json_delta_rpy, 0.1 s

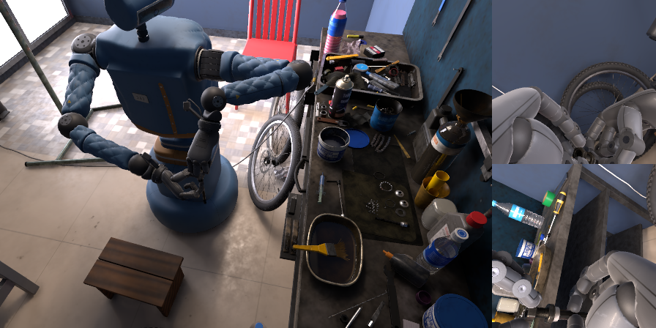R 506 311 86, -42 91 3, 81 39 -44, 0, tips 17 36 107, 24 52 109, 6 45 63, -14 43 56. L 505 306 149, 0 -1 -100, -99 13 0, 10, tips 17 -33 123, 25 -60 125, 6 -59 124, -13 -41 62. Camera 1057 563 876, -63 -13 -76, -20 98 0

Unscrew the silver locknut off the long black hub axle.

{"left": {"position": {"x": -0.4, "y": -0.3, "z": 0.1}, "rotation": {"roll": 0.1, "pitch": -0.2, "yaw": 9.6}, "grip": 0.00, "thumb": {"thumb_x": -0.6, "thumb_y": -1.3, "thumb_z": -0.3}}}
